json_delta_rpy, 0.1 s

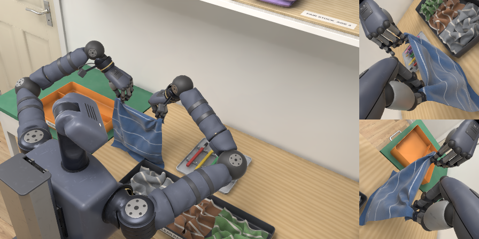R 484 37 248, 20 1 -98, -7 100 0, 0, tips 15 40 124, 22 51 126, 6 44 124, -12 47 122, -28 88 110. L 471 223 248, 20 2 -98, -7 100 0, 0, tips 16 -38 125, 22 -51 126, 5 -50 127, -12 -47 122, -28 -49 109. Camera -437 -707 1183, 64 45 -62, 61 -79 5

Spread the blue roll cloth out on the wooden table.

{"right": {"position": {"x": 6.5, "y": 0.1, "z": -6.7}, "rotation": {"roll": 0.0, "pitch": -0.4, "yaw": 0.0}}, "left": {"position": {"x": 6.3, "y": 0.4, "z": -6.7}, "rotation": {"roll": 0.0, "pitch": -0.2, "yaw": 0.1}}}
